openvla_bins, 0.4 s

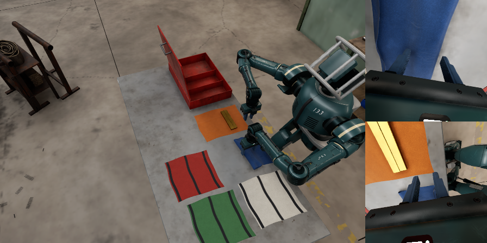R 400 -24 1579, 3 62 79, 94 -28 19, 30. L 382 171 1501, 3 62 78, -93 31 -21, 66. Base. Camera 1319, -3 -62 -78

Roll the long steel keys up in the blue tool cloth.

128 128 128 128 128 128 69 128 134 136 128 128 128 153 128 128 128
